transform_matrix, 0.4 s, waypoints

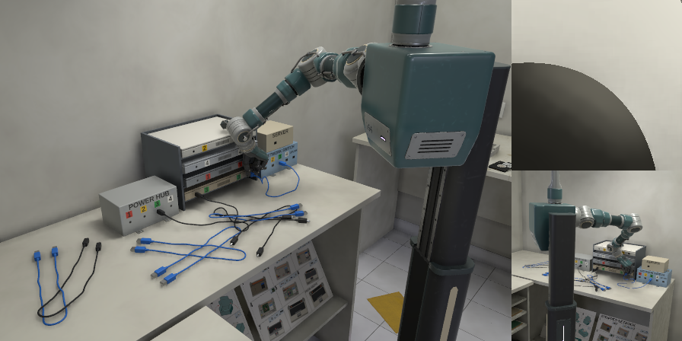R 306 -607 56, 18 -16 -97, -82 -58 -6, 8, tips 9 36 123, 22 57 125, 7 59 126, -10 43 56, -22 41 50. Base. Camera 423 787 639, -9 -92 -38, -99 10 -1
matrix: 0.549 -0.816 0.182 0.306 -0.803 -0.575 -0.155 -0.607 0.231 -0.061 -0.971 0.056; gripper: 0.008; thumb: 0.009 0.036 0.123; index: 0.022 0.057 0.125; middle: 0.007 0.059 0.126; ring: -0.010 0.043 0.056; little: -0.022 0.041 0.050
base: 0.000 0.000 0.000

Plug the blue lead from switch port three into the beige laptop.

matrix: 0.553 -0.817 0.162 0.302 -0.807 -0.574 -0.140 -0.605 0.207 -0.054 -0.977 0.054; gripper: 0.000; thumb: 0.022 0.080 0.095; index: 0.019 0.031 0.112; middle: 0.004 0.033 0.110; ring: -0.011 0.043 0.056; little: -0.021 0.041 0.050
base: 0.001 0.000 0.004
